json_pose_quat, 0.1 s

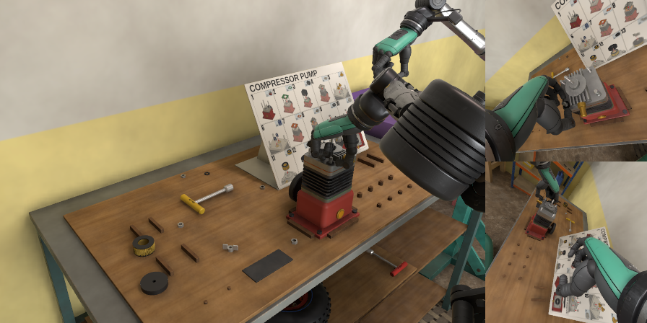R 413 -348 286, 1 0 -100, 65 76 0, 26, tips 16 18 107, 16 76 108, 6 43 74, -10 41 66, -21 39 60. L 475 -16 178, 2 0 -100, -98 21 -2, 12, tips 17 -27 106, 18 -66 108, 6 -43 71, -10 -41 60, -22 -40 55. Base. Camera 316 754 578, 38 -80 -46, -90 -43 1
{"right": {"position": [0.413, -0.348, 0.286], "rotation": [0.003, 0.345, 0.939, 0.001], "gripper": 0.026, "thumb": [0.016, 0.018, 0.107], "index": [0.016, 0.076, 0.108], "middle": [0.006, 0.043, 0.074], "ring": [-0.010, 0.041, 0.066], "little": [-0.021, 0.039, 0.060]}, "left": {"position": [0.475, -0.016, 0.178], "rotation": [0.009, -0.628, 0.778, -0.007], "gripper": 0.012, "thumb": [0.017, -0.027, 0.106], "index": [0.018, -0.066, 0.108], "middle": [0.006, -0.043, 0.071], "ring": [-0.010, -0.041, 0.060], "little": [-0.022, -0.040, 0.055]}, "base": [0.000, 0.000, 0.000]}

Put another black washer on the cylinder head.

{"right": {"little": [-0.021, 0.039, 0.059]}, "left": {"position": [0.475, -0.016, 0.186], "middle": [0.006, -0.044, 0.073], "ring": [-0.010, -0.039, 0.063], "little": [-0.021, -0.040, 0.057]}}
